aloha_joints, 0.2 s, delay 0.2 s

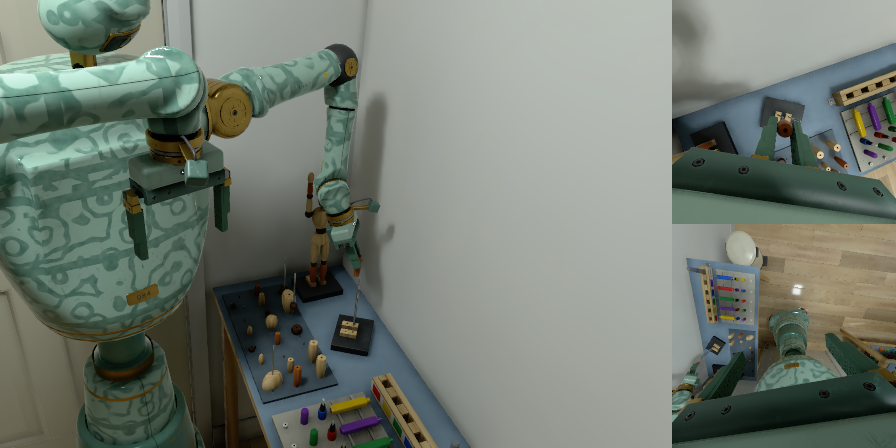R joints 123 17 -93 101 -94 109 -132, 348 -18 645, 0 1 -100, 0 -100 -1, 110. L joints 10 103 -89 115 -14 -31 -24, 133 570 241, 32 23 -92, 62 -79 2, 19. Torso joints 515. Base. Camera 965 -336 1080, -61 60 -51, 67 74 7
[0.169, 1.796, -1.562, 2.003, -0.245, -0.547, -0.413, 0.17, 2.152, 0.289, -1.626, 1.763, -1.643, 1.910, -2.298, 1.00, 0.515, 0.000, 0.000, 0.000]

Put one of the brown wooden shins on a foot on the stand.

[0.170, 1.759, -1.548, 1.953, -0.246, -0.536, -0.425, 0.00, 2.152, 0.289, -1.627, 1.762, -1.643, 1.910, -2.298, 1.00, 0.515, 0.000, 0.000, 0.000]
